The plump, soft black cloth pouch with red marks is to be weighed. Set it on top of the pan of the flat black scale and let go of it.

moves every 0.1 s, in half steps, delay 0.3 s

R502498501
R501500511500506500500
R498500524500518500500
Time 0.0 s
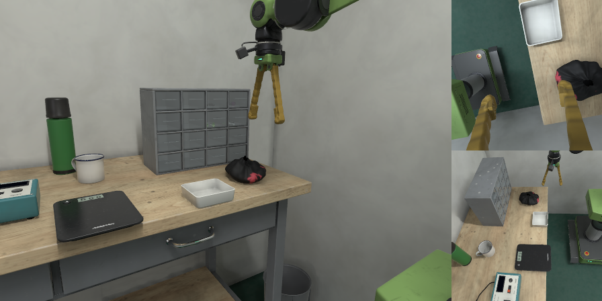C512 R526521438499600500446500584096e621423339

R495502540500534500500
R492502551500550500500
R492504553500562500500
R492506551500566500500
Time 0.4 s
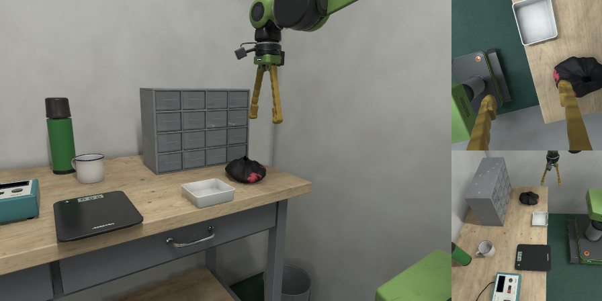C512 R525522443500600500462500592096e619423342

R493508546500566500500
R496510543502564501500
R497512542502564501500
R495514540500566500500
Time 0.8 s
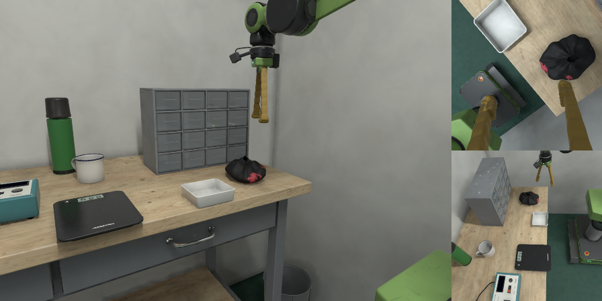C512 R523523453500600499508501600096e613423350

R493516541500566500500
R494518539500566500500
R495520537503566500500
R495522540501564498500
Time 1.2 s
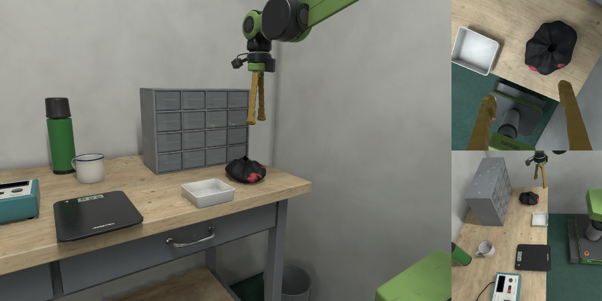C512 R522526461500600499548501588096e608424356

R495526540500564500500
R494532542502564501500
R494536542502558501500
R494538542500544500500
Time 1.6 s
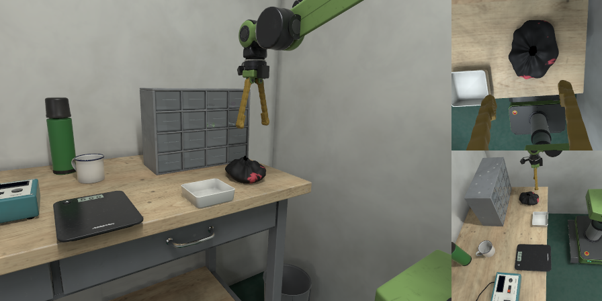C512 R520531469500600500583500556096e603426364

R495534537500528500500
R497526529
R500514516
R501506508
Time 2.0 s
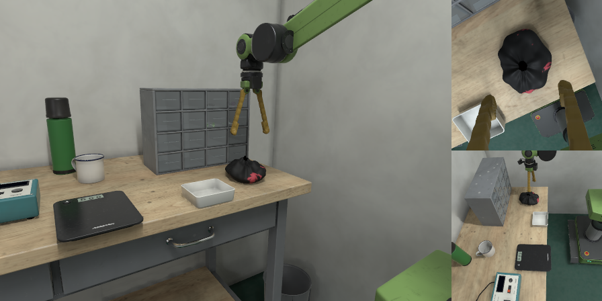C512 R519538477500600500597500526096e598429372

hold
hold
hold
hold
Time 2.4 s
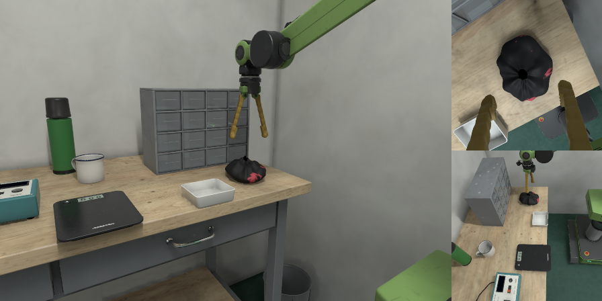C512 R518540479500600500597500525096e597429374

hold
R503498503
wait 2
R503502503
R502514507
R500532513
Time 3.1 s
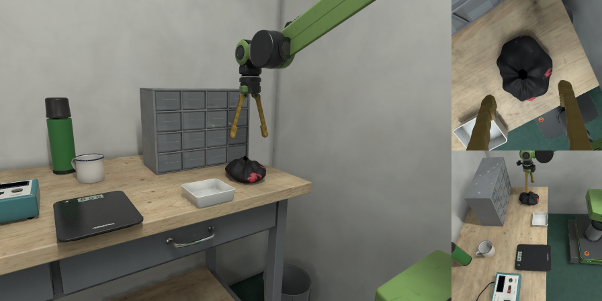C512 R519540479500600500597500525096e597429374

R496554517
R498572519
R497584516
R498584512
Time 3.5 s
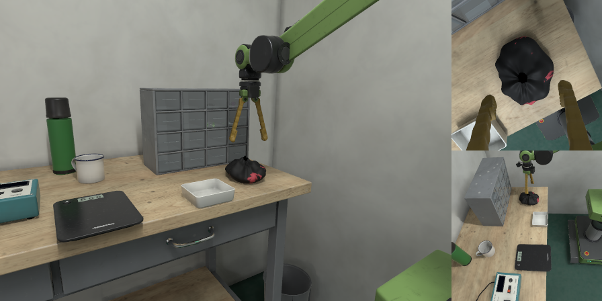C512 R518547481500600500597500525096e595431377

R499572507
R502558504500500500460
R502544501500500500460
R502532501500500500460
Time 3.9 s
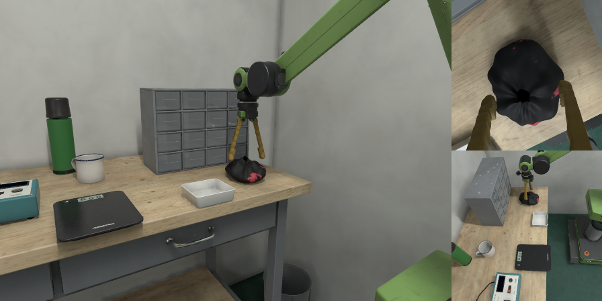C512 R517564483500600500597500525096e590435385

R502518501
R502506501499500502490
R503500500499500502490
R503500500500500500490
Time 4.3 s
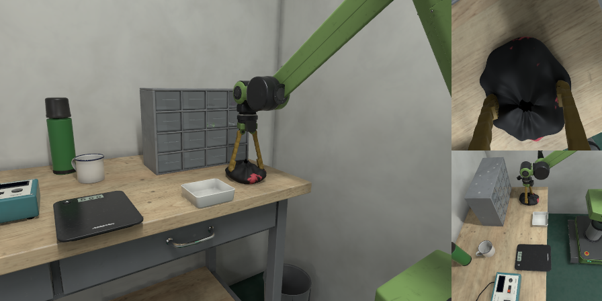C512 R517571484500600501597500525082e588436388

R502500501500500500490
R502500501500500500490
R503500503500500500490
R502500501500500500490
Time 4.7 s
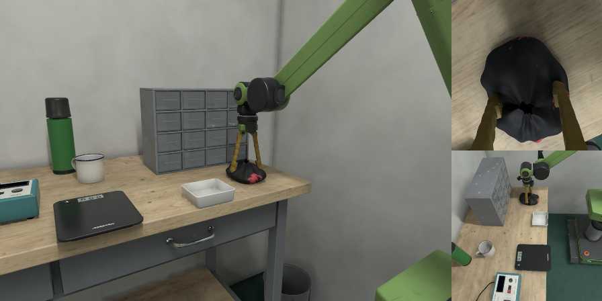C512 R517571483500600500597500525071e588436388

R502500501500500500490
R502500501500500500490
R502500501500500500490
R502498501500500500490
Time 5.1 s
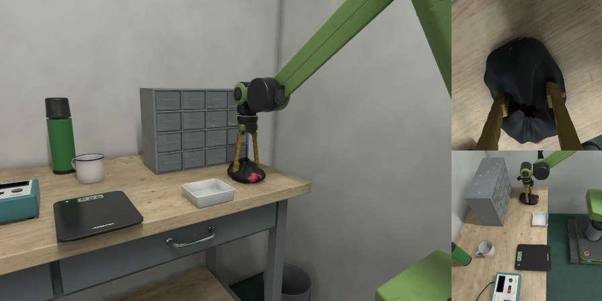C512 R517571484500600500597500525052e588436388

R502498501500500500490
R502500501500500500490
R502500501500500500490
R502498501500500500490
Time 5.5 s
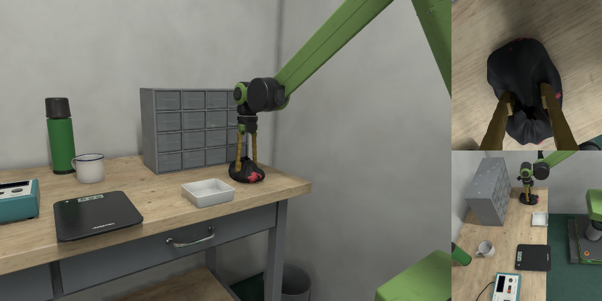C512 R517571484500600500597500525035e588436388

R502486501500500500490
R502470501500500500490
R500446497500500500492
R492430494500500500495
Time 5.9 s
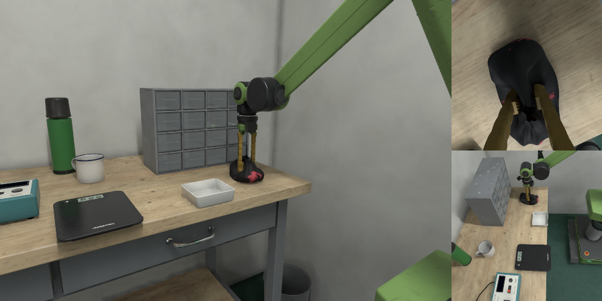C512 R517570484500600501597500525016e588436388

R480424484
R469428475499500502495
R470444473
R477464478
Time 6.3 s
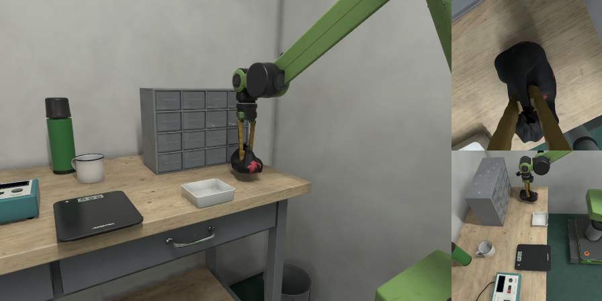C512 R515557482500600501597500525003e591433382

R488484490500500500500
R497494497
hold
hold
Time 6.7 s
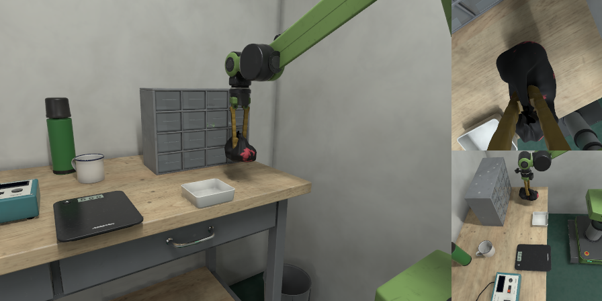C512 R510548477500600500597500525001e592431377

R487500487
R470498473
R449496455
R433494443
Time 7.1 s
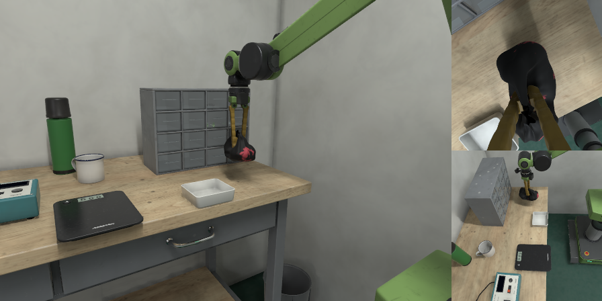C512 R509548476500600500597500525001e592431377

R422494431
R416494426
R414494425
R413496423
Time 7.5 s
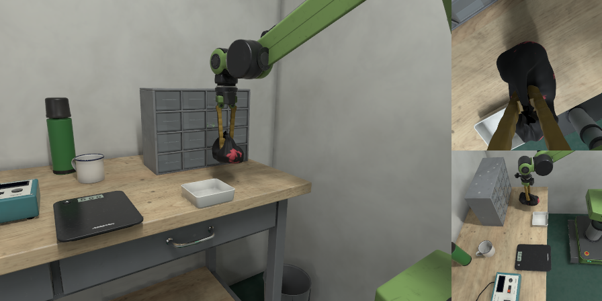C512 R493547462501600501597499525001e589431374

R416498423
R414498425
R414498425
R414500425
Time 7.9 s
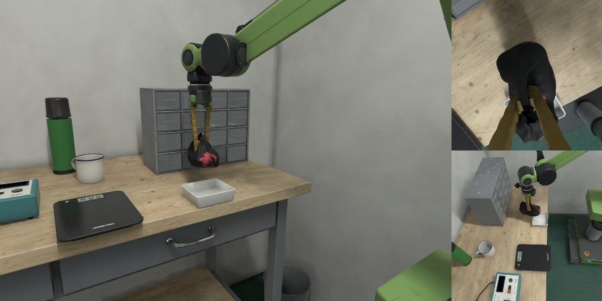C512 R475547446501600501597499525001e583432370

R414502425
R414502425
R414504425
R414506425
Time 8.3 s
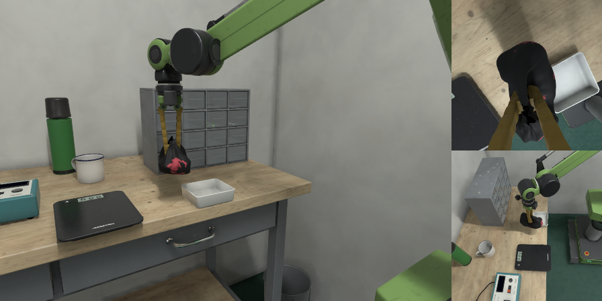C512 R459547432501600501597499525001e575434368

R414506425
R416506426
R421506430
R429506439
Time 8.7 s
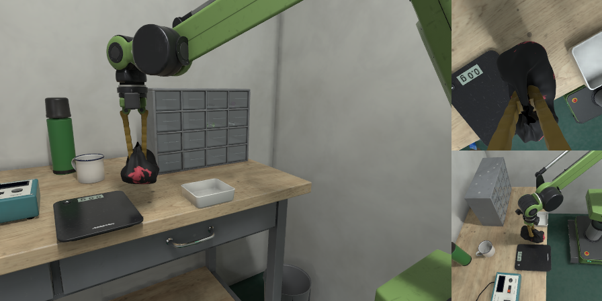C512 R439549414501600501597499525001e566438365

R446506453
R464504468
R484500484
hold
